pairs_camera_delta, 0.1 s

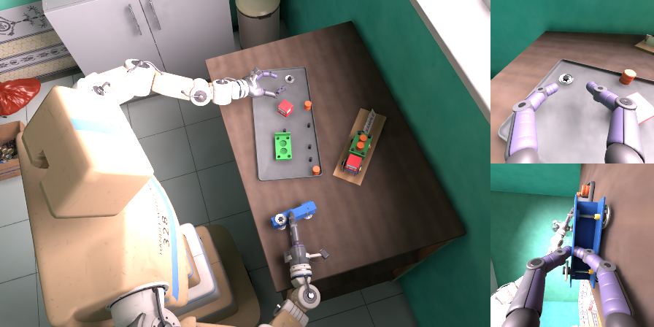R 139 162 1251, -11 -89 44, 9 43 90, 0, tips 0 -6 145, 0 7 146. L 117 -287 1473, 82 -24 52, 48 78 -41, 45, tips 0 31 146, 0 -30 147. Base. Camera 1257, -6 -43 -90

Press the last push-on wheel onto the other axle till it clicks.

R: position x=+0 y=+0 z=+0 rotation rx=+0.1 ry=+0.0 rz=+0.0 thumb thumb_x=+0 thumb_y=+20 thumb_z=-11 index index_x=+0 index_y=-33 index_z=-23 | L: position x=+0 y=-13 z=+13 rotation rx=+0.4 ry=-0.7 rz=-1.7 grip=+1 thumb thumb_x=+0 thumb_y=+0 thumb_z=+1 index index_x=+0 index_y=+0 index_z=+0 | base forward=+0 left=+0 turn_left=+0.0
